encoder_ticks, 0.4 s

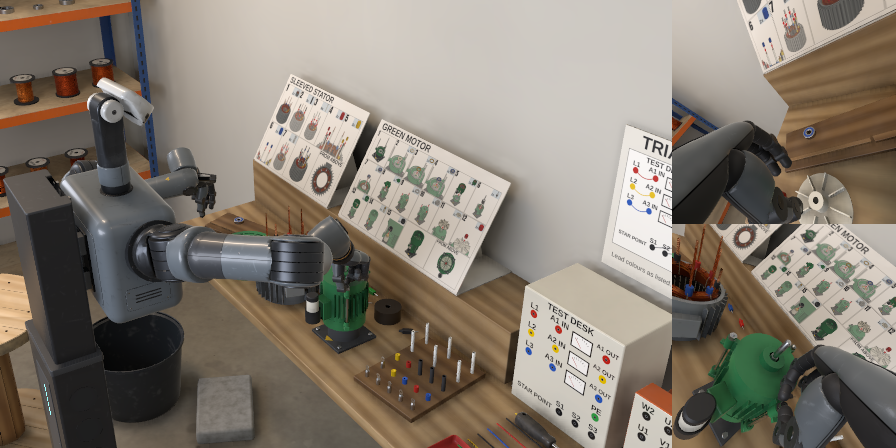R joints 90 86 -108 133 49 -38 63, 523 -169 186, -1 -1 -100, 91 41 -1, 0, tips 16 34 108, 25 54 109, 6 44 67, -13 42 59. L joints -17 52 7 120 22 -79 61, 451 505 120, 0 0 -100, -70 -72 0, 36, tips 17 -20 123, 26 -73 125, 6 -73 125, -13 -40 67. Torso joints 661. Base. Camera -410 -1593 1292, 47 74 -48, 85 -53 0
3074,3028,821,3558,2609,1617,2763,0,16,34,108,25,54,109,6,44,67,-13,42,59,1856,2642,2133,3413,2296,1145,2741,36,17,-20,123,26,-73,125,6,-73,125,-13,-40,67,661,0,0,2048

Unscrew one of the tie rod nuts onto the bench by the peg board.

3195,3001,751,3474,3100,1761,2096,0,19,46,103,24,44,102,6,44,65,-13,43,57,1860,2644,2130,3411,2296,1143,2742,36,17,-20,124,26,-72,125,6,-73,125,-13,-40,66,660,0,0,2048
